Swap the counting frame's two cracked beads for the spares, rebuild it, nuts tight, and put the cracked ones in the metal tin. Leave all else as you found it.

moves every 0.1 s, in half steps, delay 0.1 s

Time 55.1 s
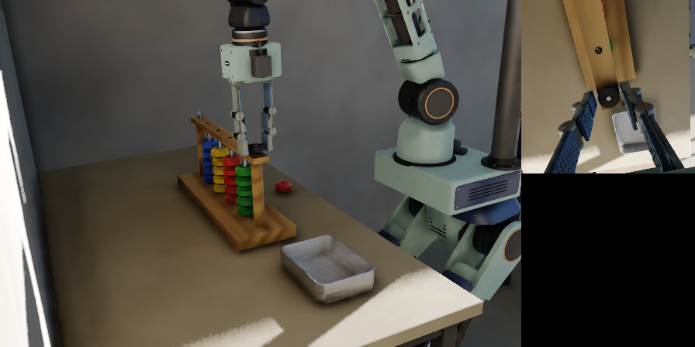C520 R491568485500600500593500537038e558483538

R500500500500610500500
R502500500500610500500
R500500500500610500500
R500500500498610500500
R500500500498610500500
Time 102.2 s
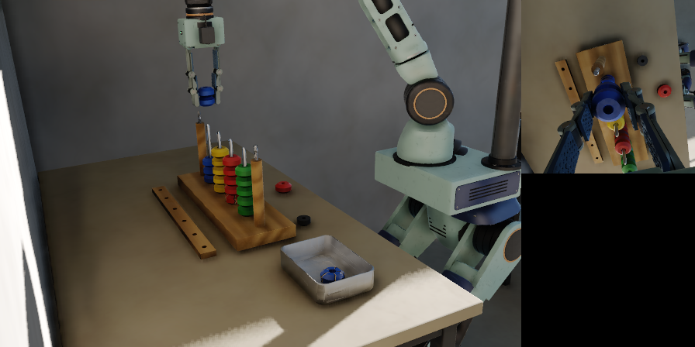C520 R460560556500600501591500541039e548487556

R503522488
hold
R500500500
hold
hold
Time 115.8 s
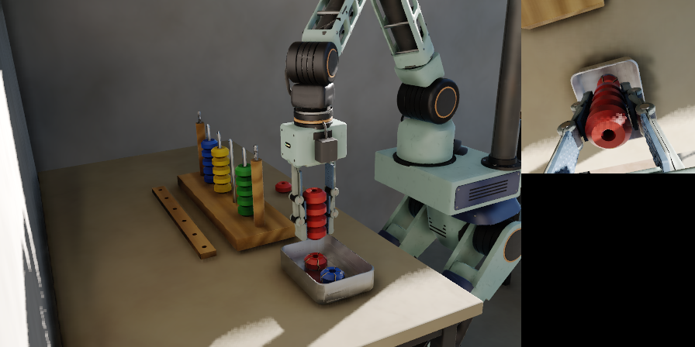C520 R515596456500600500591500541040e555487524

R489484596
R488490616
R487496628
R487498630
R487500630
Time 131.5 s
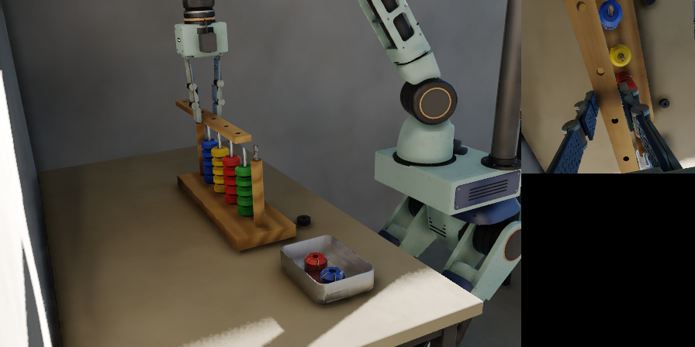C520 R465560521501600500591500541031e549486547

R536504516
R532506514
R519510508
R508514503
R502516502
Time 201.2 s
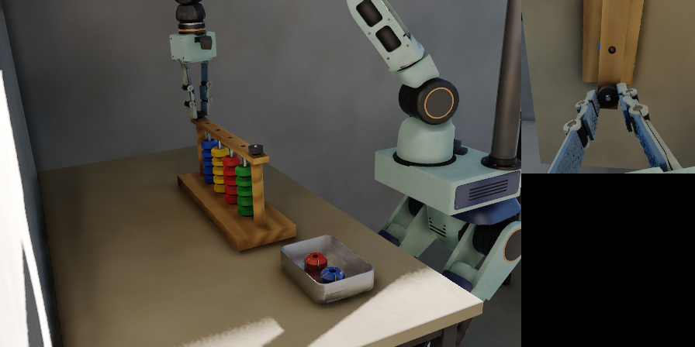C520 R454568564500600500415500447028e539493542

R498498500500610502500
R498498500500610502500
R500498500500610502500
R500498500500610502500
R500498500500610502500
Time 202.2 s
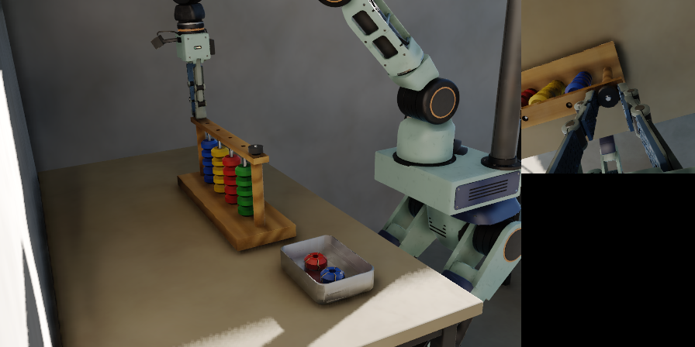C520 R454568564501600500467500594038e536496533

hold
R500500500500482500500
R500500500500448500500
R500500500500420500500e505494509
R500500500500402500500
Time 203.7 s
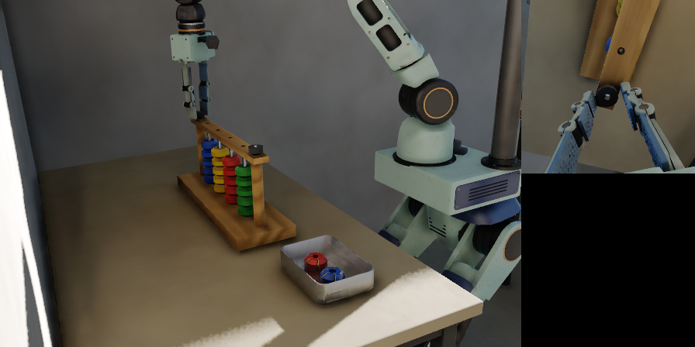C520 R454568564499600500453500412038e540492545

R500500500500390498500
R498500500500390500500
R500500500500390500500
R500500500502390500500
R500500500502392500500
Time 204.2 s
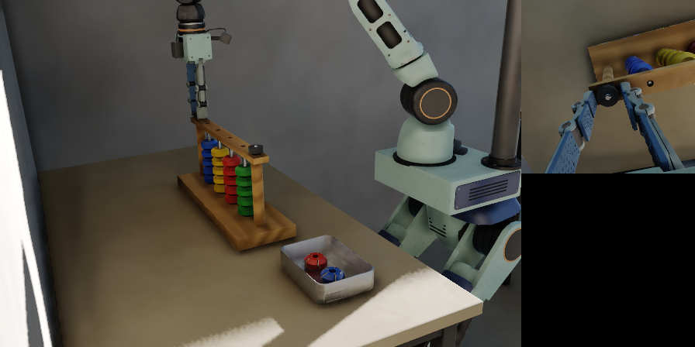C520 R454568564500600500561500421038e540491551

R500500500500390500500
R500500500500390500500
R500500502500392500500
R500500500500396498500
R500500500502408500500
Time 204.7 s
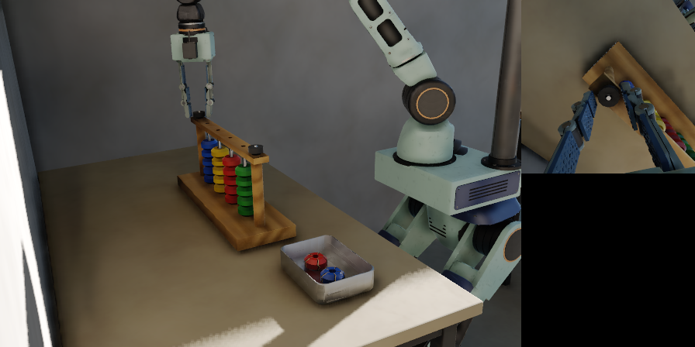C520 R454568564500600499599500510038e541491556

R500500500500434500500
R502500500500468500500
hold
hold
hold
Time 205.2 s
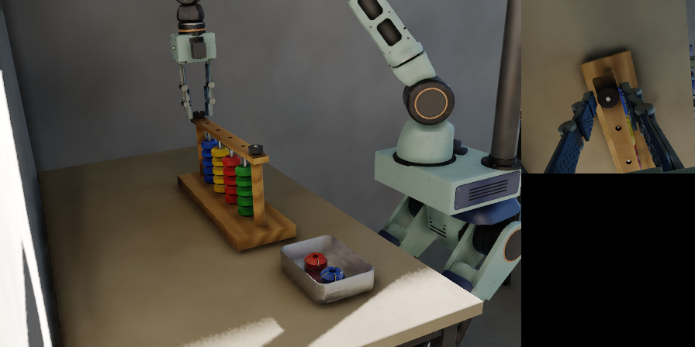C520 R454568564500600500592500540038e541491557

R500500500500502500462
hold
hold
hold
hold
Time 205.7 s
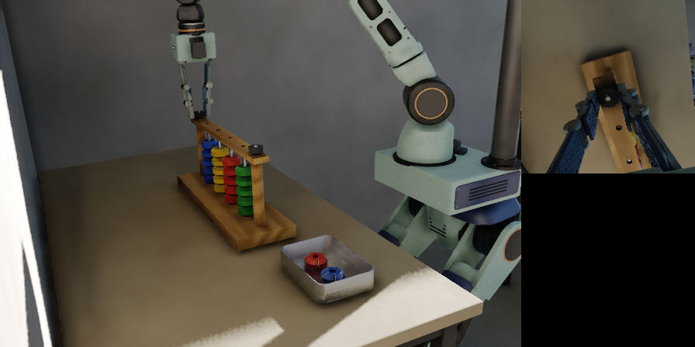C520 R454568564500600500592500539028e541491557

hold
R500500500500518500500
R500500500500550500500
R500500500500580500500
R500500500500598500500
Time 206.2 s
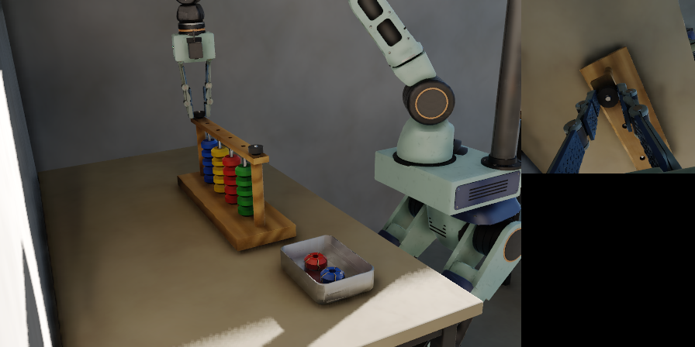C520 R454568564500600500599500515028e541491556

R500500500500606500500
R500500500500608502500
R498500500498610502500
R498500500498610502500
R498500500500610502500e499500474
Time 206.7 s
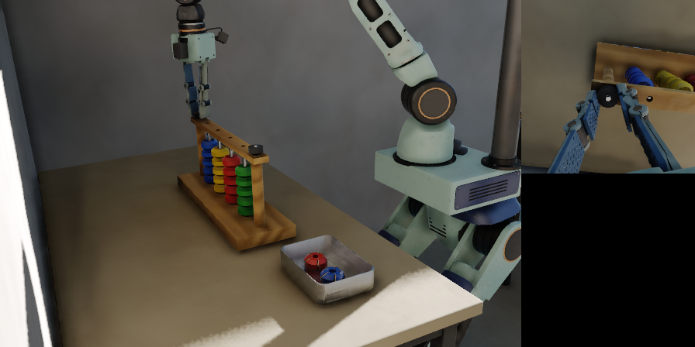C520 R454569564500600499558499418028e540491551

R498500500500610502500
R498500500500610502500
R498500500500610502500
R498500500500608502500
R498498500500608502500
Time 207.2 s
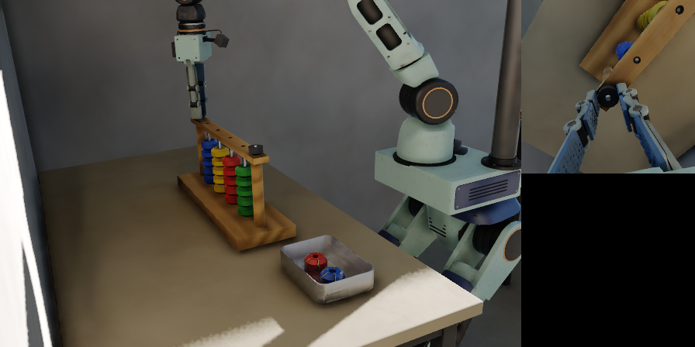C520 R454569564500600500460500409028e539492545

R498498500500610502500
R498498500500610502500
R498498500500608502500
R498498500500608502500
R498498500500604502500
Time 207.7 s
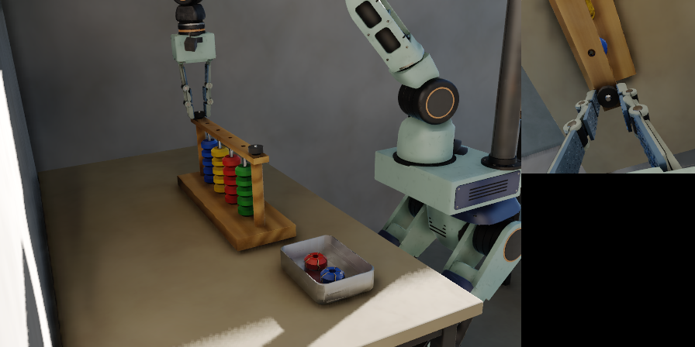C520 R454569564501600500401501488028e538493540

R500498500500596502500
R500498500500584502500
R500498500500572502500
R500498500500560502500
R500498500500550502500
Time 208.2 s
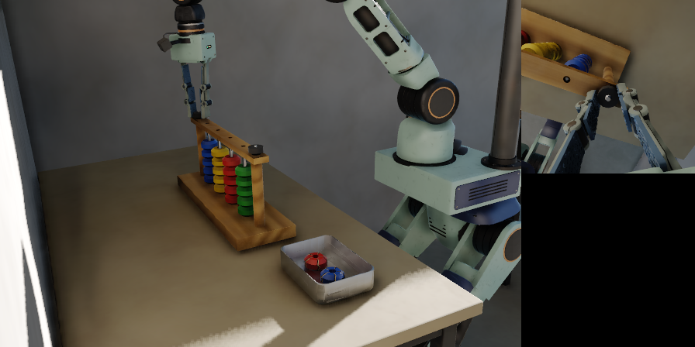C520 R454569564501600500416501555028e537495537

R500498500502540502500
R500498500502530502500
R500498500500520502500
hold
hold
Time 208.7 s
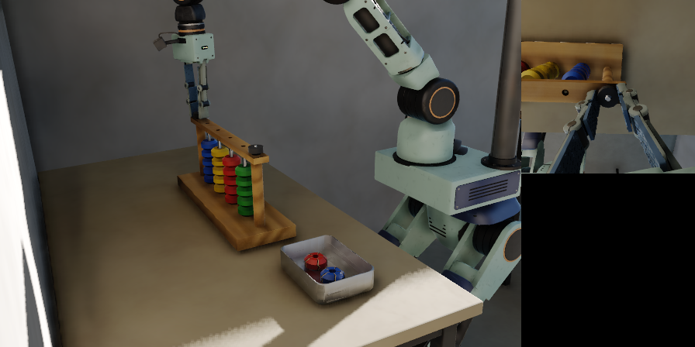C520 R454569564500600500435500576028e537495535

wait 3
R500496500
hold
hold
R500496500500506500500
R500496500500512500500
R500496500500516500500
R500496500500520502500
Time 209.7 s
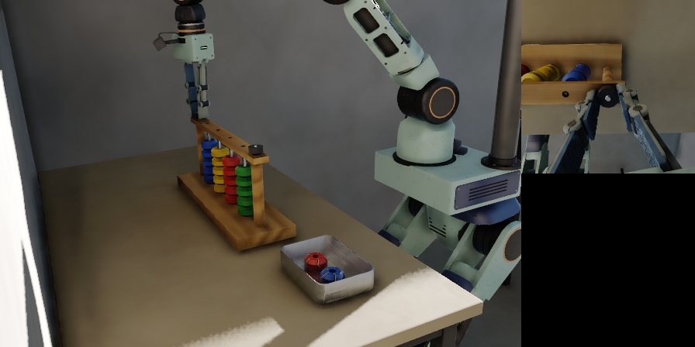C520 R454569564501600500440501580028e536495535

R500496500500518502500
R500496500502514500500
hold
hold
R500496500500504502500
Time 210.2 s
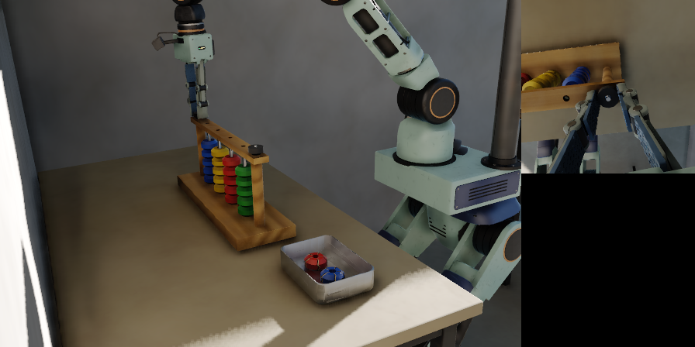C520 R454569564501600500446500584028e536496534

hold
R500496500500504502514
hold
hold
hold
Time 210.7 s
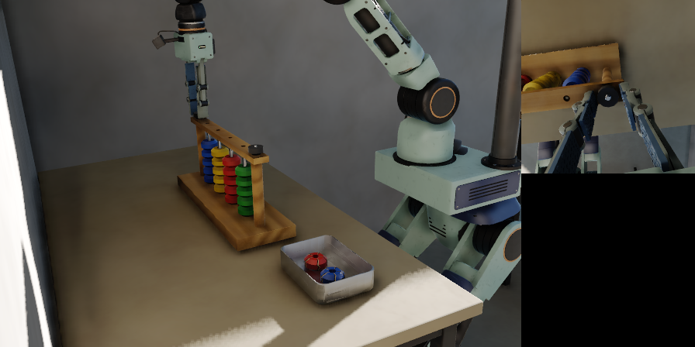C520 R454568564500600500447500585042e537495534

hold
hold
R500490500
R500468500
R504450500500488500500
R510444497500468498500
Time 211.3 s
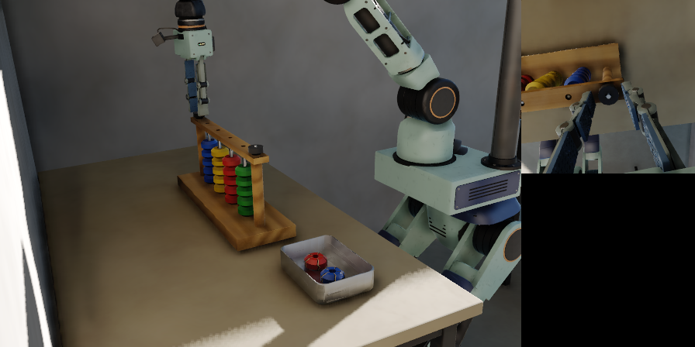C520 R454564564500600500447500585042e537495535

R521448489500444498500
R536462484500418500500
R550472480500402500500
R556478477500398498500
R557480475502398498540
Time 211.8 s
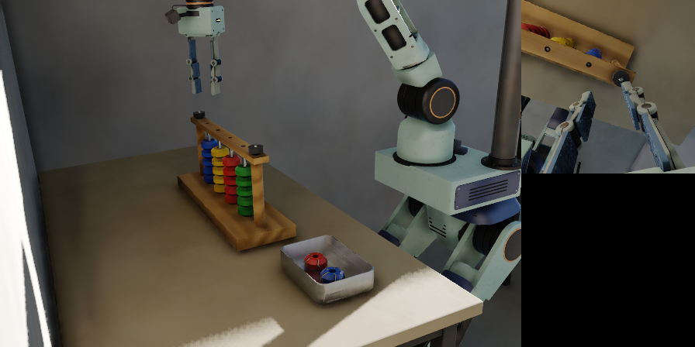C520 R462553561499600500409499541042e546488538

R560482477502398500540
R561484475500398498540
R563484474500398498540
R563486474500398498540
R563486474500398498540
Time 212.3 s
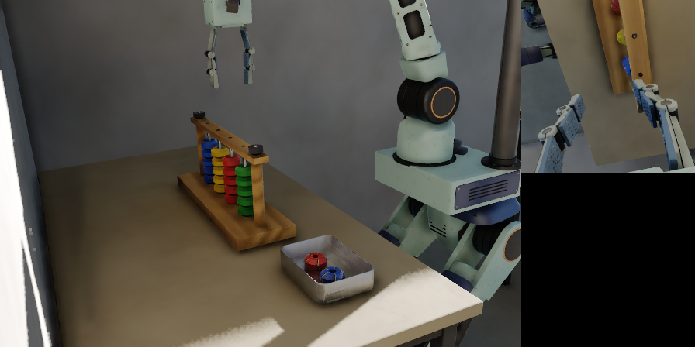C520 R478548554499600500415499447080e566479543

R563488472502398498540
R565486472502398498530
R565486472500400498500
R561488475500406498500
R552492480500420498500
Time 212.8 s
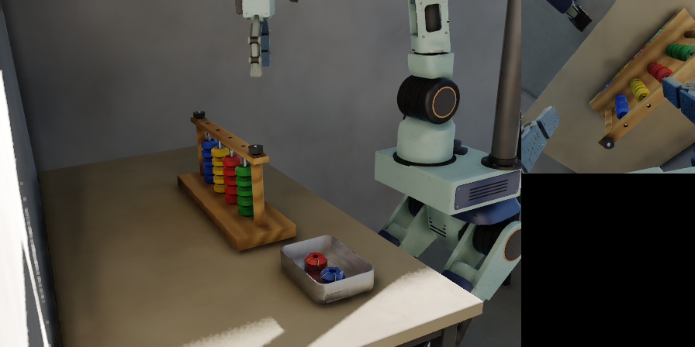C520 R498544546499600500504500400138e588475552

R539494485500442498500
R521496491500466498500
hold
R500500498
hold
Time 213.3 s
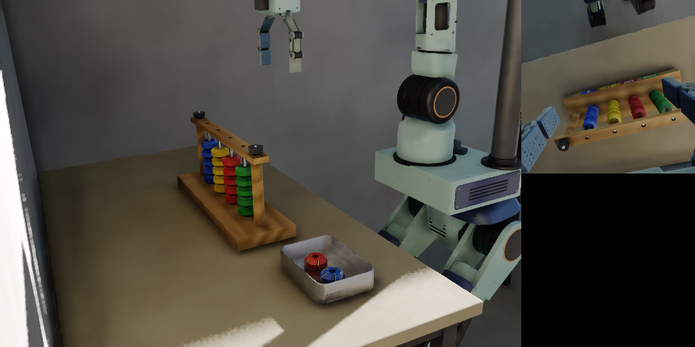C520 R505543544499600500542500409138e592475554

hold
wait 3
R500502500
hold
hold
hold
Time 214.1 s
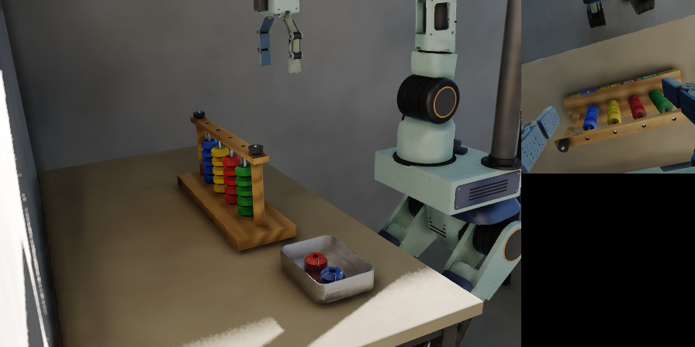C520 R505544544500600500541500409138e592475554

hold
hold
hold
hold
hold
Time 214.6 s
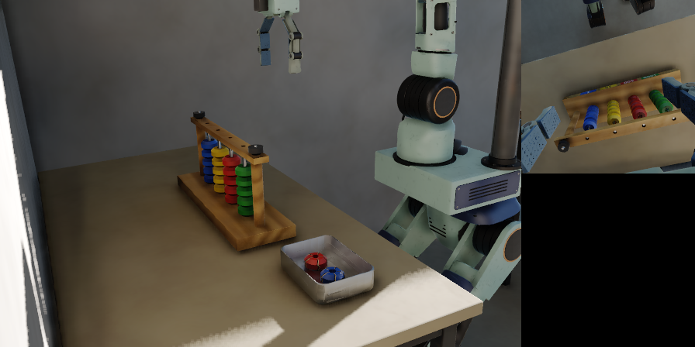C520 R505544544500600500541500409138e592475554

hold
hold
hold
hold
hold
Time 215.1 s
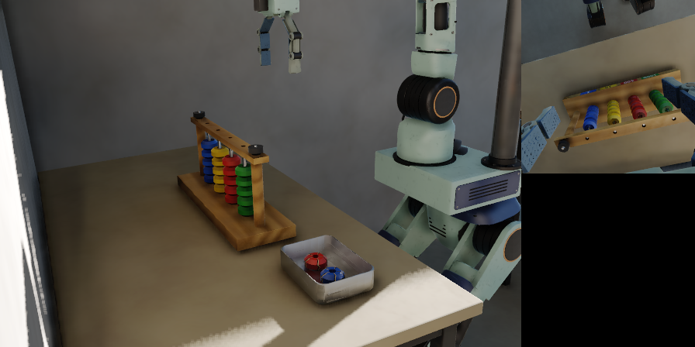C520 R505544544500600500541500409138e592475554

done
